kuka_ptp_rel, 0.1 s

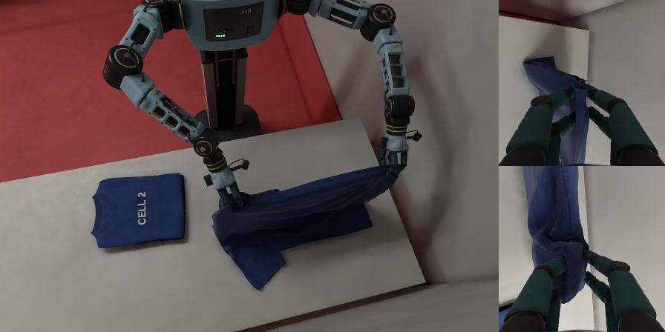R joints 108 30 -124 85 69 -32 73, 684 -116 329, 68 23 -70, 72 -7 69, 0, tips 18 -8 132, 19 7 133, -19 7 132, -19 -5 132. L joints 88 62 -95 73 -94 39 11, 684 422 327, 70 -8 -71, 71 0 70, 0, tips 19 5 132, 19 -10 132, -19 0 129, -19 14 130. Torso joints 840. Base. Camera 966 -187 1362, -36 13 -93, 22 97 5

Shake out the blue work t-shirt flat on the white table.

R: PTP_REL {A1 -0.46, A2 0.86, A3 -0.10, A4 2.06, A5 -2.21, A6 -0.51, A7 1.85}
L: PTP_REL {A1 -0.73, A2 1.58, A3 -0.37, A4 2.17, A5 -0.90, A6 -0.66, A7 1.03}
